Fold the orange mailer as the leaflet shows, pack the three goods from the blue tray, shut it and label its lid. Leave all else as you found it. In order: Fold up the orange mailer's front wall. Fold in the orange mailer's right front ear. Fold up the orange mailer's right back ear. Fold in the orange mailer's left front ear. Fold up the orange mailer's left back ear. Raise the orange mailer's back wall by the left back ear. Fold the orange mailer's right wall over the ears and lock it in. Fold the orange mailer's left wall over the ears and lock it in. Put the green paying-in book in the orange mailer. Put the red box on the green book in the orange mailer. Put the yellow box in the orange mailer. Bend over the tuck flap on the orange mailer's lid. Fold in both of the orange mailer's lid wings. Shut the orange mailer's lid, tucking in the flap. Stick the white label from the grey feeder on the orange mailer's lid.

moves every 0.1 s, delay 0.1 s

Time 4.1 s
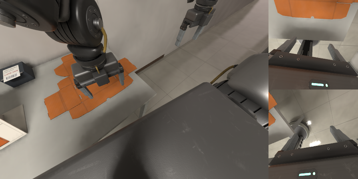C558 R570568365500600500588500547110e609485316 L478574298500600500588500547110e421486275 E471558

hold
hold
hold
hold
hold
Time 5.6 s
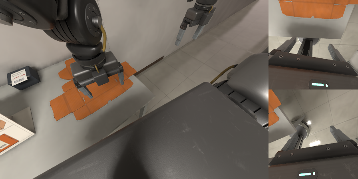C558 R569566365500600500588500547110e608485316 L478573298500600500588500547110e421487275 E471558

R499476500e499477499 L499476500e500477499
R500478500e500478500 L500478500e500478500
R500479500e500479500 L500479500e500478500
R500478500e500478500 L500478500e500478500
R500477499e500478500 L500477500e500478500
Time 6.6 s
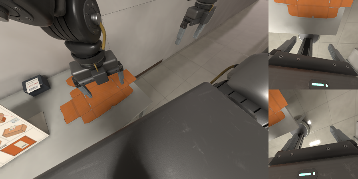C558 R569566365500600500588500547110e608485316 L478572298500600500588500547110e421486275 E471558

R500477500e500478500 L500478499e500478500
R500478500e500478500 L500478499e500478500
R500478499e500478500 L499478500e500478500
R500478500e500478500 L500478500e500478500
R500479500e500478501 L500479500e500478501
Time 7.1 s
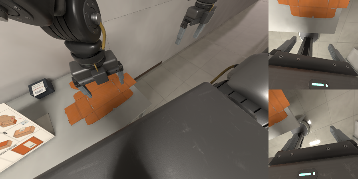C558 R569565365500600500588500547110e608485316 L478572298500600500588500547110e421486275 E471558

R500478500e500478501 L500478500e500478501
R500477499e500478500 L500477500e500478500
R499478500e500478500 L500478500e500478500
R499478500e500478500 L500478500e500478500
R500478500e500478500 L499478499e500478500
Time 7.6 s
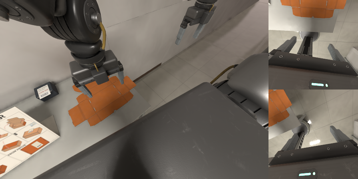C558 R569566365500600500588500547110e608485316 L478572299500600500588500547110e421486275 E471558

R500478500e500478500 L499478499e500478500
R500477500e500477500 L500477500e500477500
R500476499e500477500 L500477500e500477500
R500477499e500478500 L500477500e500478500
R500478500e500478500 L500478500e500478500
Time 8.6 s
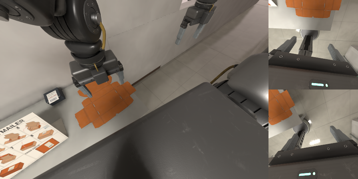C558 R569566365500600500588500547110e608485316 L478572299500600500588500547110e421486275 E471558

R500488499e502486502 L500488500e500486503
R500493500e501491501 L500493500e500492501
L499497500
hold
hold
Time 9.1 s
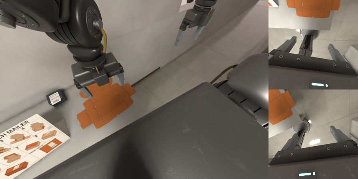C558 R569568365500600500588500547110e608484317 L478574298500600500588500547110e421486276 E471558

hold
E501500
E516499
R500499500 E545497
E577495
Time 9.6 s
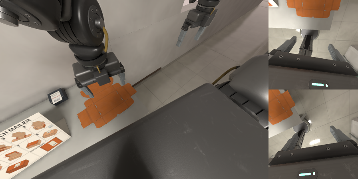C558 R574567363500600500590500544110e611484313 L480574299500600500590500544110e422486279 E473558

E599493
E603493
E585494
E553497
hold
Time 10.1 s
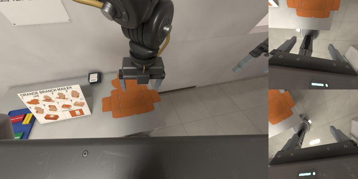C556 R624568316500600500600500498110e634485254 L511574302500600500600500498110e451486311 E501556

hold
hold
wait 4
R500500500
R502502500501500501500
R504505500503500502500
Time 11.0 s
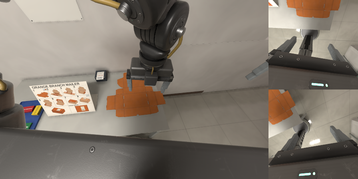C556 R628568309500600500600500492110e635485247 L515574302500600500600500492110e455486313 E504556

R507509501504501503500e511510491
R509512502505501503500e512512489
R509516502507501504500e515516487
R509519503508501506500e519521484
R508522504509502507500e521525483
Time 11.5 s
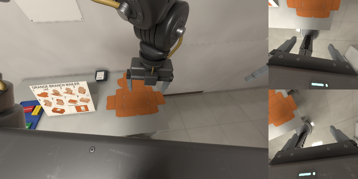C556 R631573310495600508599506491110e640490242 L515574302500600500600500492110e455486313 E504556

R507526507510502507500e522530483
R504529509512502508500e522535483
R500533512512502509500e524541483
R495535514513502510500e523546486
R490538517513502511500e522551490
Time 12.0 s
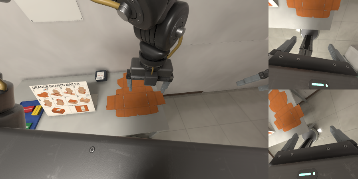C556 R634587313482595526597521491110e652507234 L515574302500600500600500492110e454486313 E504556

R483539519513502512500e520557494
R477541520512502512500e518562497
R471543521510501512500e514563504 L500500500
R464546520507500512500e510564512
R457549517503498512500
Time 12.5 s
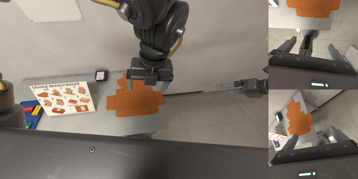C556 R625608323464581546590543495110e661536231 L515574302500600500600500492110e454486313 E504556

R449552514501495510500e500565527
R443554510498492509500e494564533
R436551507497489507500e489559538
R429548503496487505500e483556543
R422544500496484504500e477552548
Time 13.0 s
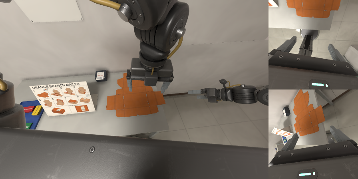C556 R598635330446573541581558504110e660569246 L515575302500600500600500492110e455486313 E504556

R417539497497481503500e471547553
R415535494498479501500e466541556
R417529490499477499500e461533557
R419524486501476497500e456525558
R424520483502474495500e453518557
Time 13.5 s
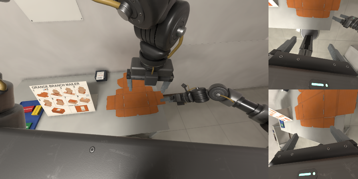C556 R557654328433572516574562528110e645592273 L515574302500600500600500492110e455486313 E504556

R429518480504473494500e450512556
R438515479505474493500e448505552
R445514477506473492500e447500549
R453512479507473491500e445494546
R462512480509474490500e445490541
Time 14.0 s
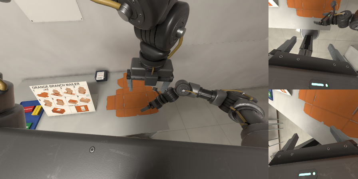C556 R522663318440579491558551564110e619598301 L515574302500600500600500492110e455486313 E504556

R469511483510475489500e446486536
R476511486510476489500e448484531
R482509489510477489500e449482527
R488509493511479489500e453482522
R491508496511480490500e456482518
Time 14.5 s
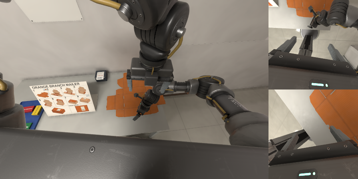C556 R507669311462591484531529590110e593591319 L515575302500600500600500492110e455486313 E504556

R494506499510482491500e460482514
R497505501509484491500e463482511
R499504503509486491500e466484508
R499503504508487492500e470486506
R500502505507489494500e476488504
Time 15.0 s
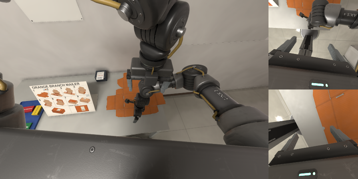C556 R504673310482598491504510599110e573582326 L515574302500600500600500492110e455486313 E504556

R501501505506492495500e481490503
R501500503504494496500e485492502
R500500502503496497500
hold
R500500500
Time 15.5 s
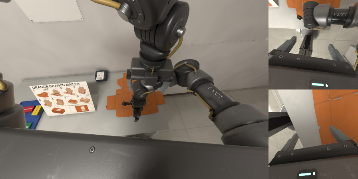C556 R504673312491600499490500600110e563577327 L515574302500600500600500492110e455486313 E504556

R501500500500500500500
hold
R500500500
R500501500500500500460 L499500500500499500484
R499507500500500500460 L491501506500493500500
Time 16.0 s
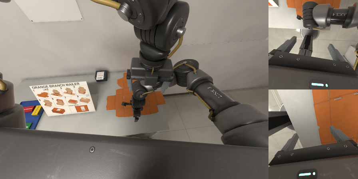C556 R504673313491600499490500599110e563577327 L515574302500600500600500492110e455486313 E504556

R499515500500500500460 L479502515500483500500
R499527500500500500460 L466505527501470500500
R499536500500500500460 L455509536501459499500
R499535500500500500460 L453513539501453499500
R500527500500500500460 L457516538501451499500
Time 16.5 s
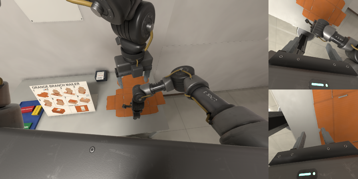C556 R504685312491600499490500599047e562585325 L500577313501600501592499538094e442490318 E504556

R500516500500500500460 L465520534501451500500e469517511
L472522531501452500500e476518510
L478525528501452499500e481521511
L481528527502451499500
L484530526502451499500
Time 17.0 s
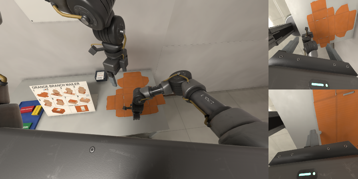C556 R504691313491600499490500599000e562590323 L485588330501600502531498595094e425499325 E504556

L488533525501451498500
L493535522501451498500
L497536520501452498500
L501537518502451498500e505528513
L503539517502452497500
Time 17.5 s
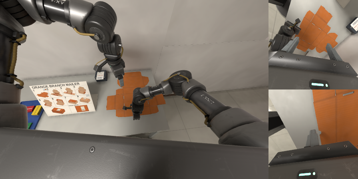C556 R504691312492600499490500599000e562590322 L480606342501600504447497585094e423515332 E504556

L506540515501452497500
L507541514501451497500
L509541513501451497500
L511542512501452496500
L513541511501452496500e514536507
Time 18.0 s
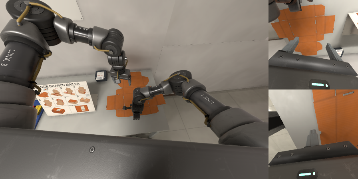C556 R504691312492600499490500599000e562590322 L484627349501600506401500515094e427532338 E504556

Re499497501 L513542510501451496500e516536506
L514541509501452496500
L514542508501451496500
L514540508501452496500
L513540508501451496500
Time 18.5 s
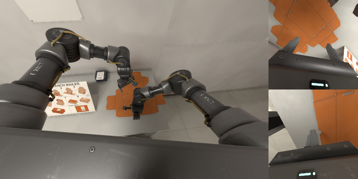C556 R504691312492600499490500599000e561589323 L491649355501600508424506435094e435552341 E504556

L512537507501452495500
L512537506501452495500
L510535507501451495500e511535493
L508533507501452495500e511530493
L506530507501452494500
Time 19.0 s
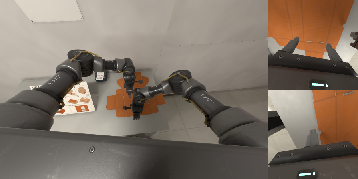C556 R504691312492600499490500599000e562589323 L496668358501599510501510400094e442572339 E504556

L504529507501452494500
L500526507501452494500
L497524507501451494500
L494522508501452494500
L492523508500452493500
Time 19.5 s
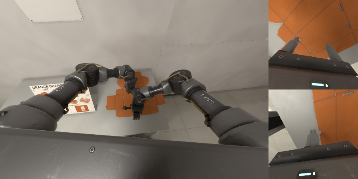C556 R504691312492600499490500599000e562589323 L497681362502599513576507436094e444587334 E504556

L492524507500460494500e498520491
L493524506500470496500
L497516503501484498500
L499507501501494499500
L500500500
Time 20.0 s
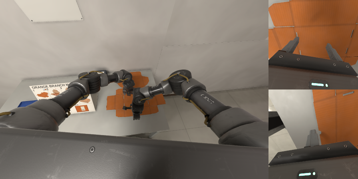C556 R504691312492600499490500599000e562589323 L494692365502599514599500484094e444596329 E504556

hold
hold
R500511500 L500508500
R499523501 L500517500
R499529501 L500522499
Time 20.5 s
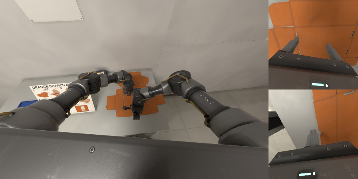C556 R504694312492600499490501599000e561590322 L494694365502599514599500484094e444597329 E504556

R499527501 L500521500
R499517500 L499521500
R500506500501500501500 L499520499
R500500500 L499516500
L500512500
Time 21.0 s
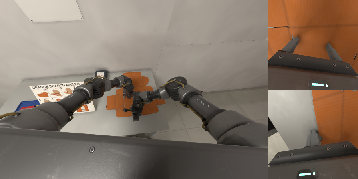C556 R504702313491600499490500599000e560597319 L494704365502599514599500484094e449603325 E504556

hold
L500512500
hold
hold
hold
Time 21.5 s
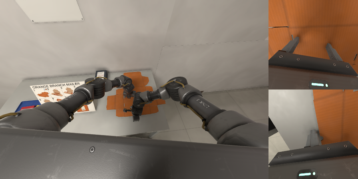C556 R504702313491600500490499599000e560597320 L494704366502599514599500484094e450603326 E504556

hold
hold
R501501504
hold
R500501504
R500501503
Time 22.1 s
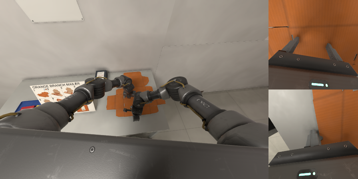C556 R504702314491600500490499599000e560597320 L494704366502599514599500484094e450603326 E504556

hold
hold
R500504504 L500511500
R500507506
R500508507
R500506508
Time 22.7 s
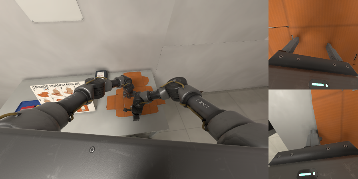C556 R504704315491600500490499599000e560598319 L493704366502599514599500484094e450603326 E504556

R500504510
R499502510
R499502510
R499501509
R499498509502500500500e498494503
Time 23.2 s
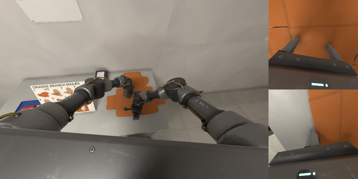C555 R503705317491600498489501599000e559598320 L493704366502599514599500484094e450603327 E504556

R499493510504500500500
R499486510507501501500
R499482511510502503500
R499480514512502507500
R498479518512502511500
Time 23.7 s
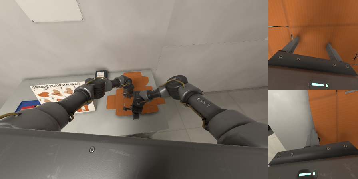C556 R503700318490599506490493599000e560595321 L494704366502599514599500484094e450603326 E504556

R498480521510502513500
R499483520509503513500
R504492505509503509500e526501498 L499511498
R510504489509503506500
R520517486508502504500e531525483
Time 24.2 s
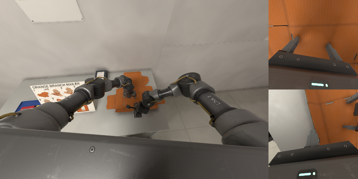C556 R503692322472593522497476597000e575593322 L494704366502599515599500484093e450603326 E504556

R527525491508502504500e542534474
R531528496508503504500e545534468
R529527498507503503500e540531466
R519518505e528522474
R507505513502500501500e516511485
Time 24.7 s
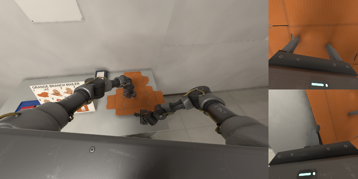C556 R515703317468588536503463593000e593607309 L493704366502599514599500484093e449603326 E504556

R506493519501500502500
R507481522500500504500
R508474521499500506500
R509475526500501506500
R509479530500501506500
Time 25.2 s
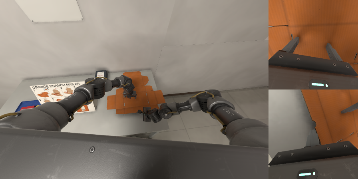C556 R519698323463585536504463593000e603606307 L494704366502599515599500485093e450603326 E504556

R508483533500501505500e511481508
R505487536499501503500
R502492538499500501500
R499498538498500500500
R498505537497499499500
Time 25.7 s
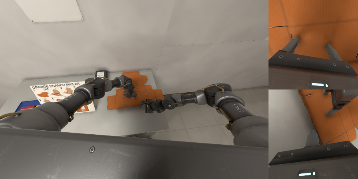C556 R522690338457583535507464593000e607597310 L494704366502599515599500485093e450603326 E504556

R497512534496499499500
R497517531496499499500
R499519523497499499500
R500517516498500499500e483503504
R501511509e489501503
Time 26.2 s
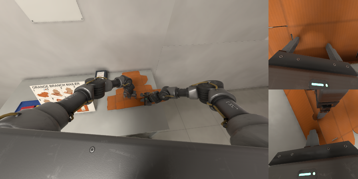C556 R520695352456585529504469595000e598597314 L494704366502599515599500485093e450603326 E504556

R501508507499501499500e494502501
hold
hold
hold
hold
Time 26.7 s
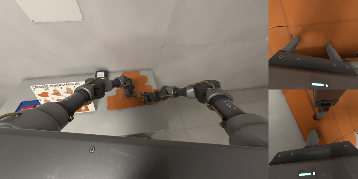C556 R520696354456585528504470595000e596598315 L494704367502599515599500485093e450603326 E504556

R503481504499500498500
R506458500498500497540
R517455487497499494540e524462509
R529472466495498491540e525468504
R539488454493497489540
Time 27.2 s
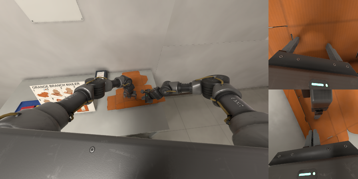C556 R523684351459587526502472596010e602589317 L494704366502599515599500485093e450603325 E504556

R541497451492497490537
R543503450492497489500
R541510452493498490500e517495492
R529529465495498492500e507512491
R515547481497499496500e498528489
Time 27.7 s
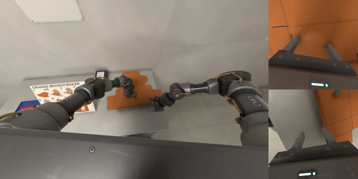C556 R544682327474596515494483598061e614581314 L494704366502599515599500485093e450603326 E504556

R506549494e492531490
R502538499
R499520501
hold
R500501502
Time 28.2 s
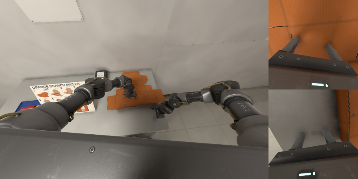C556 R548701321478597512493486599061e612593310 L494704366502599515599500485093e450603326 E504556

hold
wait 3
R499500500
hold
hold
hold
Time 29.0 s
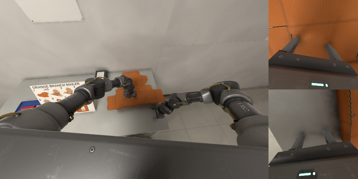C556 R548701321478597512493486599061e612593310 L494704366502599515599500485093e450603326 E504556

R519501521499497500500
R536501540500494500500
R535500546500495500500
R520501538
R505500532e489495510
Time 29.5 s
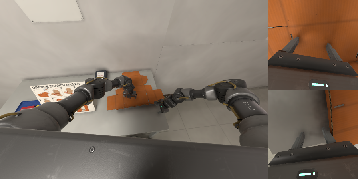C556 R558701334477597510487486598061e615590310 L494704366502599515599500485093e449603326 E504556

R497500529
R490499525
R487498523499500499500
R482496518498499499500
R478493514497499499500
